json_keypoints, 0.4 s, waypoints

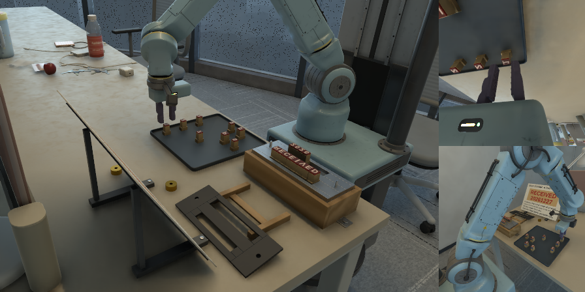R 525 -160 806, -1 1 -100, 100 0 -1, 23. Camera 930 608 1211, -54 -69 -49, -80 59 5
{"arm": {"points": [526.1, -161.2, 926.1, 503.5, -160.2, 806.3, 546.6, -160.4, 805.9]}}

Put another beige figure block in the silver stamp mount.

{"arm": {"points": [522.8, -159.5, 900.8, 500.3, -158.5, 781.0, 543.4, -159.1, 780.7]}}
